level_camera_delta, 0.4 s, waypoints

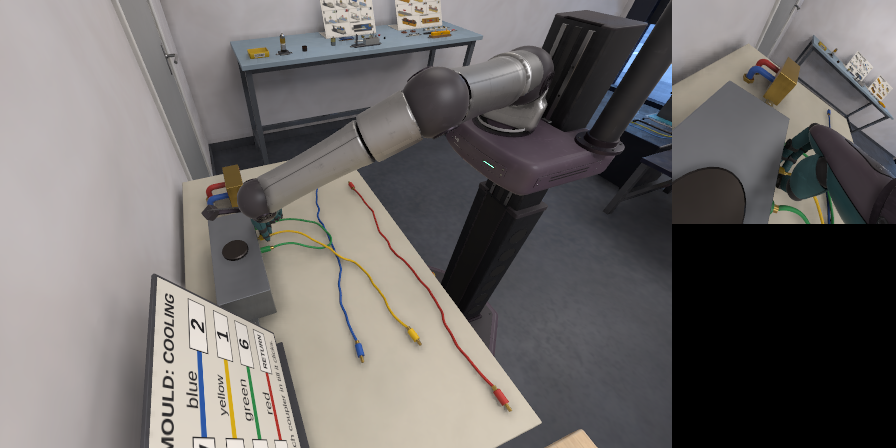R -192 587 563, 1 100 0, -22 0 98, 7, tips 12 33 125, 25 55 127, 5 55 126, -10 43 56, -22 42 51. Base. Camera 648, -1 70 71, 100 1 0

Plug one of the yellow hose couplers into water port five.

R487499492499499502493t505525491i496485494m500489494r500500500l500500500 B500500500
